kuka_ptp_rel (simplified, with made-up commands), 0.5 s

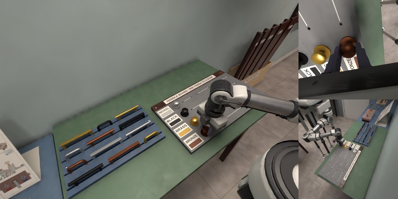R joints 103 82 -89 142 -94 97 133, 498 -157 49, 1 1 -100, -100 7 -1, 31. Torso joints 620. Base. Camera 310 203 613, 63 -32 -71, -53 -85 -8

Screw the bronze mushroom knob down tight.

PTP_REL {A1 -0.07, A2 0.02, A3 -0.17, A4 -0.02, A5 0.00, A6 -0.09, A7 1.46}
GRIP(45.5)
